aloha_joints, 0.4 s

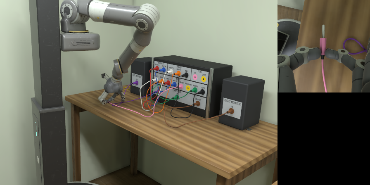R joints 58 88 33 134 -134 25 57, 278 107 47, -8 49 -87, 94 33 10, 7, tips 0 -18 158, 30 105 172, 0 12 161, -30 107 169. Torso joints 988. Camera -419 -1528 599, 47 84 -27, 88 -48 3
[1.015, 1.533, 0.570, 2.347, -2.335, 0.443, 1.001, 0.05, 0.000, -0.018, 0.158, 0.030, 0.105, 0.172, 0.000, 0.012, 0.161, -0.030, 0.107, 0.169, 0.988]

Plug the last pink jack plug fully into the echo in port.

[1.159, 1.283, 0.620, 2.450, -2.086, 0.262, 1.062, 0.00, 0.000, 0.004, 0.144, 0.030, 0.108, 0.170, 0.000, -0.020, 0.136, -0.030, 0.096, 0.175, 0.989]
